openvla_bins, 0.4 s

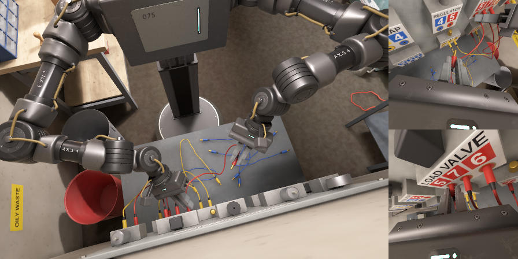R -21 238 708, 57 74 35, -79 37 49, 10. L 129 90 688, -32 77 55, -89 -44 11, 10. Base. Camera 1078, -4 -33 -94

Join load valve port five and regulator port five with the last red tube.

125 113 133 131 125 123 0 128 128 128 128 128 128 0 129 128 128
